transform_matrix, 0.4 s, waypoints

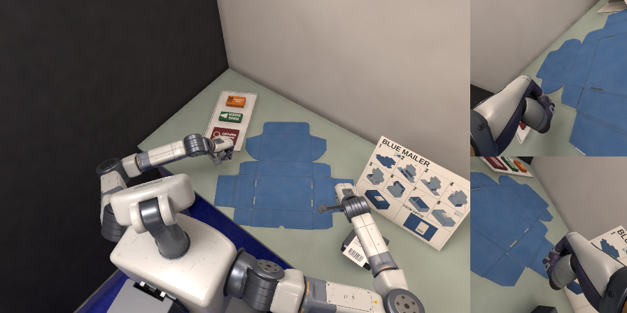R 532 -309 106, 10 4 -99, 90 42 11, 0, tips 21 44 81, 18 48 125, 6 44 74, -10 40 66, -22 39 60. L 566 161 112, 8 -6 -99, -92 38 -10, 0, tips 24 -43 80, 18 -46 124, 6 -43 75, -10 -40 66, -22 -39 60. Base. Camera -153 -382 1352, 48 34 -81, 43 -89 -12
right matrix: -0.425 0.900 0.096 0.532 0.905 0.423 0.042 -0.309 -0.002 0.105 -0.994 0.106; gripper: 0.000; thumb: 0.021 0.044 0.081; index: 0.018 0.048 0.125; middle: 0.006 0.044 0.074; ring: -0.010 0.040 0.066; little: -0.022 0.039 0.060
left matrix: -0.384 -0.920 0.084 0.566 -0.923 0.381 -0.055 0.161 0.019 -0.098 -0.995 0.112; gripper: 0.000; thumb: 0.024 -0.043 0.080; index: 0.018 -0.046 0.124; middle: 0.006 -0.043 0.075; ring: -0.010 -0.040 0.066; little: -0.022 -0.039 0.060
base: 0.000 0.000 0.000

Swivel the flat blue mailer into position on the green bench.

right matrix: -0.425 0.900 0.096 0.532 0.905 0.423 0.043 -0.309 -0.002 0.105 -0.994 0.106; thumb: 0.022 0.045 0.081; index: 0.017 0.048 0.125; middle: 0.006 0.044 0.075; little: -0.022 0.038 0.060
left matrix: -0.417 -0.904 0.096 0.565 -0.909 0.414 -0.046 0.147 0.002 -0.106 -0.994 0.106; thumb: 0.024 -0.044 0.079; index: 0.015 -0.049 0.124; ring: -0.010 -0.040 0.067; little: -0.022 -0.039 0.061
